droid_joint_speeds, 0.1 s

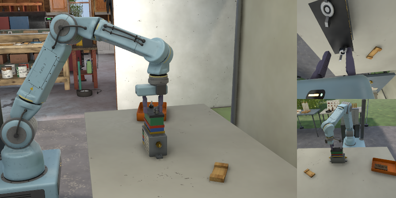R joints 2 24 -22 88 -13 82 41, 549 -148 968, 1 1 -100, 100 0 1, 41. Torso joints 371. Camera 284 -1227 1292, 20 95 -25, 98 -21 -2

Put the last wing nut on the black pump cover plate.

[0.00, 0.00, 0.00, -0.05, -0.03, 0.06, -0.01, 0.42, 0.000]
